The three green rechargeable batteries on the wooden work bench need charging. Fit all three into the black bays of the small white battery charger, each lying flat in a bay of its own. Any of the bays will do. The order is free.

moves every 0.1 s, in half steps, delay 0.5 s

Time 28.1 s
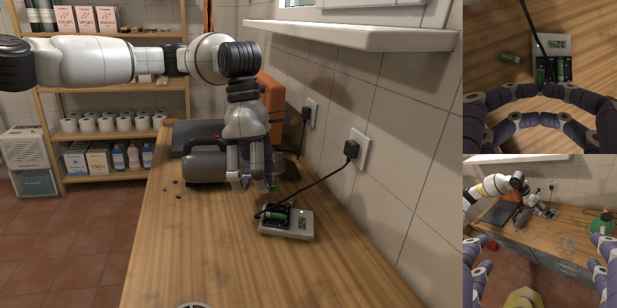C526 R413502321557563553555518419202t529383735i529616735m471616735r471384735e319528202 L518605411516596475471480406006t529516711i529485711m471489709r471511709e449539535

L529512481500486500500
L526510484502486499500
L514514489501490502500
L505520493501496504500
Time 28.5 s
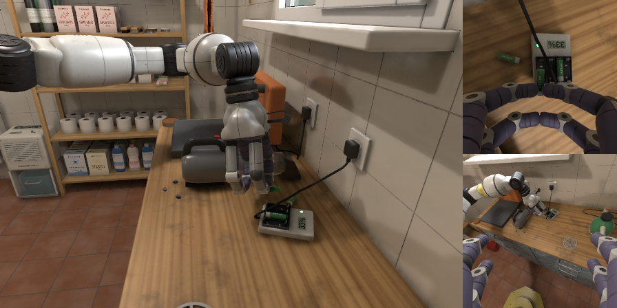C526 R413502320557563553555518419202t529383735i529616735m471616735r471384735e319528202 L518605411516595475471480406006t529516711i529485711m471489709r471511709e449539535

L501522494502502509500
L498518494501506507500
L496510495501510504500t500493496i500511494m500507497r500493497
L496508498501514502500
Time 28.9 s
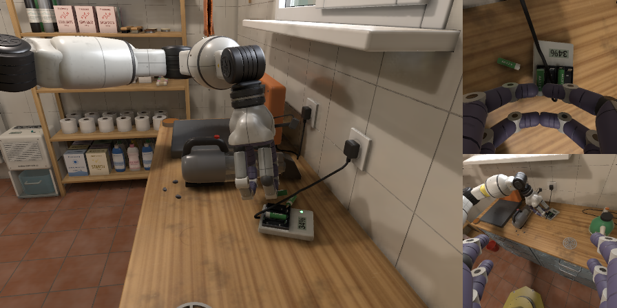C526 R413502321557563553555518419202t529383735i529616735m471616735r471384735e319528202 L524607408518596477480480404006t529516711i529485711m471489709r471511709e453541530

L496506501500514500500
L496506501500512500500
L496502501
hold
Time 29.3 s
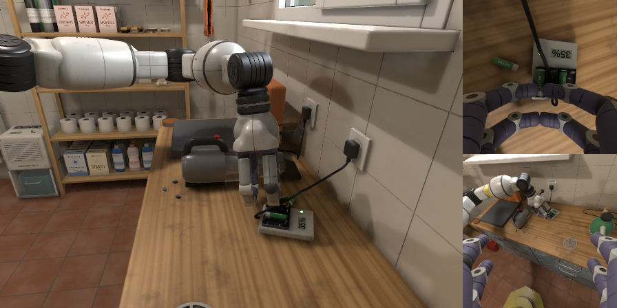C526 R414502320557563553555518419202t529383735i529616735m471616735r471384735e319528202 L523612407512597477480480404006t529516711i529485711m471490709r471511709e454543528

L497502500
hold
hold
Lt500494497i500510495m500505497r500495497
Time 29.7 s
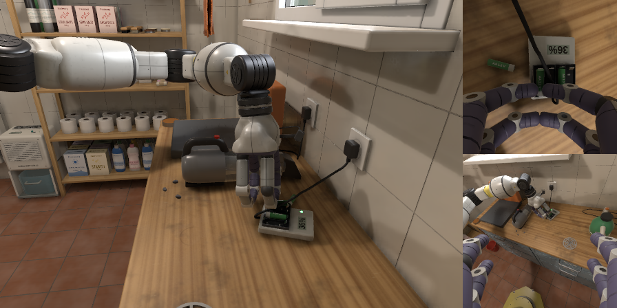C526 R413502321557563553555518419202t529383735i529616735m471616735r471384735e319528202 L523612407510597476471480406006t530516711i529485711m471490709r471510709e454543528

Lt500499498i500503497m500498499r500502499
Lt500505500i500496499m500491501r500509501
Lt500507500i500493499m500488501r500512501
Lt500508501i500492501
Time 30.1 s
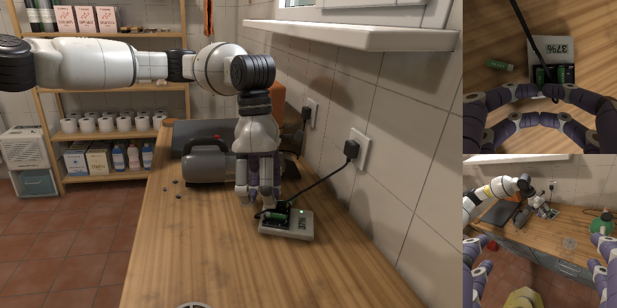C526 R413502320557563553555518419202t529383735i529616735m471616735r471384735e319528202 L523612407510597476471480406006t530516711i529485711m471490709r471510709e454543528

L500500500t500506501i500495501
hold
Lt500503501
L499500498
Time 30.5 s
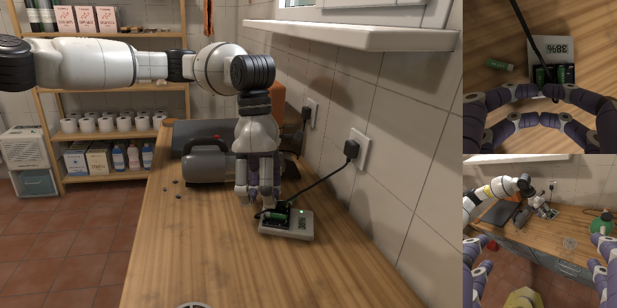C526 R413502320557563553555518419202t529383735i529616735m471616735r471384735e319528202 L522612407510597476471480406009t530517710i529483710m471485710r471515709e454543528

L499498498
L499486498500502500500
L500466500
L504460492500500500500t500501501
